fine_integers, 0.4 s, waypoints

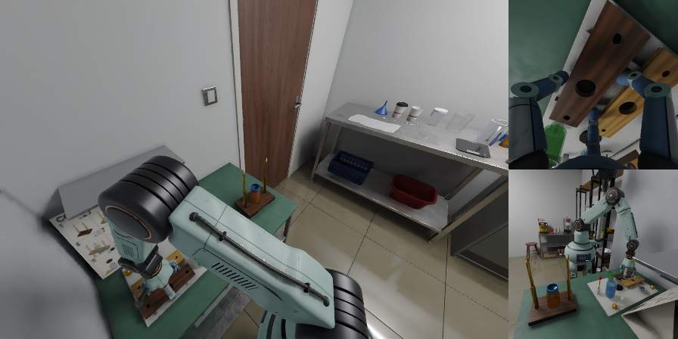R 412 259 32, 0 1 -100, 99 11 0, 77, tips 0 -49 147, 40 24 146, -38 22 147. Base. Camera 32 154 781, 58 -51 -64, -66 -75 0
41165,25944,3211,-20946,-23367,-142,7671,0,-4908,14668,3990,2357,14645,-3752,2233,14673,0,0,0

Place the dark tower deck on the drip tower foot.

41164,25943,4458,-20948,-23367,-142,5271,0,-3549,14477,2789,1541,14454,-2551,1328,14434,1,0,0
